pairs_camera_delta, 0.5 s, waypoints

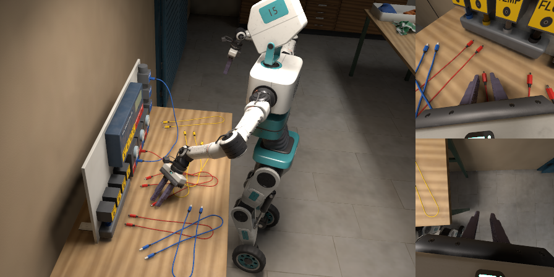R 117 -428 2416, -29 73 62, 26 -56 79, 32. L -231 280 1714, -55 82 12, -62 -50 61, 32. Base. Camera 1274, 6 -80 -59

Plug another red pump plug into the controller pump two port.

R: position x=+0 y=+0 z=+0 | L: position x=+0 y=+1 z=-1 rotation rx=+0.1 ry=+0.5 rz=+0.0 grip=-32 | base forward=+0 left=+0 turn_left=+0.0
